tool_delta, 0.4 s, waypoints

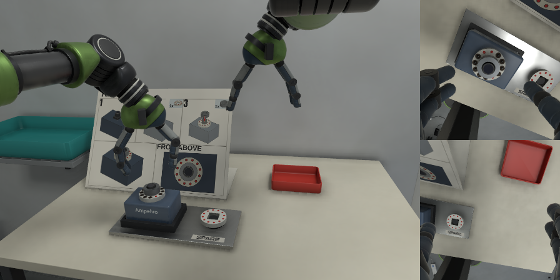R 113 157 666, 1 100 9, 100 -2 7, 126, tips 0 -75 146, 12 74 147, -12 74 147. L -144 269 601, 0 100 0, 99 0 15, 81, tips 0 49 145, 12 -48 146, -12 -48 146. Base. Camera 419, -2 34 94, 100 5 0

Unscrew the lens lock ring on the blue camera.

R500500500 L502499526500500532465t500481500i500519500m500519500
